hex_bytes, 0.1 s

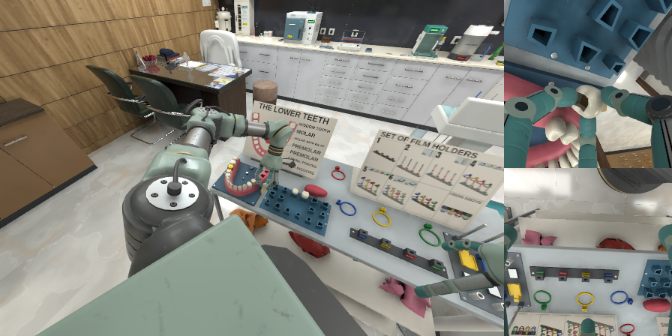R 404 392 59, 0 100 0, -58 0 82, 142, tips 0 -82 147, 71 41 147, -71 41 147. L 57 585 460, -22 91 -36, 55 -19 -81, 24, tips 0 23 146, 17 -11 146, -15 -9 146. Base. Head 54 46. Camera 647, 0 72 69, 100 0 0

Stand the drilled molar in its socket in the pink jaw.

8008008008008008000008008008008008008008008008007F67F57DC80E7D8756EF1800800800800800800800800800800800800800800
